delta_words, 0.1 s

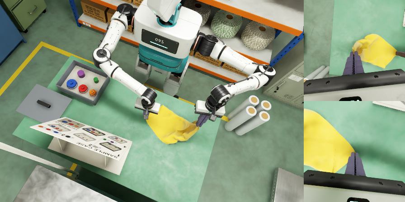R 57 1146 429, 0 100 -1, -96 0 27, 2. L 325 992 334, -8 98 -18, -99 -5 13, 3. Base. Camera 1171, 7 91 42, 100 -8 0

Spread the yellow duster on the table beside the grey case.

R left 18 up 35 away 18 tipnear 1 cw 3 close 1 L left 12 up 17 away 13 tipaway 1 ccw 1 tipright 1 close 3 B500500500
